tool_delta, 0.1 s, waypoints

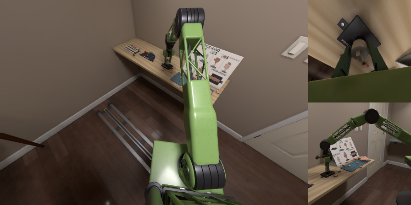R 149 679 1023, 0 100 0, 95 0 31, 45. Base. Camera 725, 0 82 58, 100 0 0

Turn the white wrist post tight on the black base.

R500500499500500478500 B500500500
